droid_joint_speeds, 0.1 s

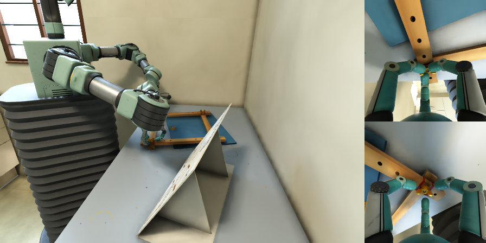R joints 65 51 -86 134 -147 109 61, 339 -212 30, 0 0 -100, -97 23 0, 42, tips 0 -29 133, 25 14 133, -25 15 133. L joints 91 27 -114 105 -119 79 -36, 459 112 29, 0 0 -100, -6 -100 0, 10, tips 0 15 131, 8 -4 130, -12 -8 132. Torso joints 381. Base. Camera 131 -1026 500, 38 83 -41, 91 -40 1

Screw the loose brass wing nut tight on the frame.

[0.36, 0.00, -0.44, -0.01, 0.22, -0.35, -1.94, 0.70, 0.000, 0.000, 0.000, 0.000, 0.000, 0.000, 0.000, 0.000, 0.000, 0.00, 0.00, 0.00, 0.00, 0.00, 0.00, 0.00, 1.00, 0.000, 0.000, 0.000, 0.000, 0.000, 0.000, 0.000, 0.000, 0.000, 0.000, 0.000, 0.000, 0.00]
